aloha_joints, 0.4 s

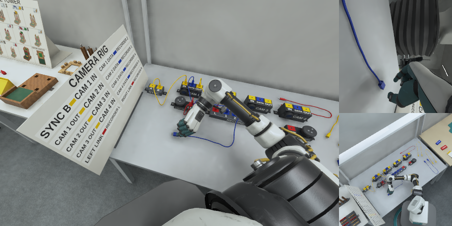R joints 3 51 110 106 -94 -135, 359 -257 832, 40 55 -73, -81 59 0, 17, tips 15 24 125, 15 69 126, 7 43 74, -10 40 66, -21 39 60. Torso joints 311. Base. Head -29 50. Camera 87 -42 1403, 52 -31 -80, -48 -88 3
[0.058, 0.887, 1.913, 1.858, -1.642, -2.355, 0.18, 0.015, 0.024, 0.125, 0.015, 0.069, 0.126, 0.007, 0.043, 0.074, -0.010, 0.040, 0.066, -0.021, 0.039, 0.060, 0.311, 0.000, 0.000, 0.000, -0.499, 0.867]

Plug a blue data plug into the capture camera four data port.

[0.016, 0.852, 1.782, 1.934, -1.597, -2.641, 0.17, 0.016, 0.025, 0.125, 0.015, 0.069, 0.126, 0.007, 0.043, 0.074, -0.010, 0.041, 0.066, -0.021, 0.039, 0.059, 0.311, 0.000, 0.000, 0.000, -0.500, 0.867]
